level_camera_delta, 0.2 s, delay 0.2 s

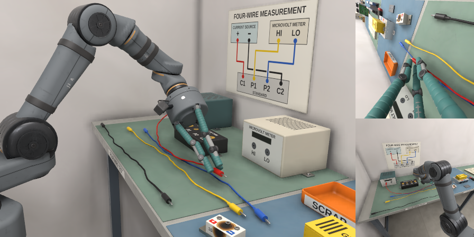R 85 282 691, 39 66 -65, -91 39 -15, 14. Base. Camera 333, 0 24 97, 100 0 0

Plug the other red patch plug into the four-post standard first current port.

R499499501500500500486 B500500500
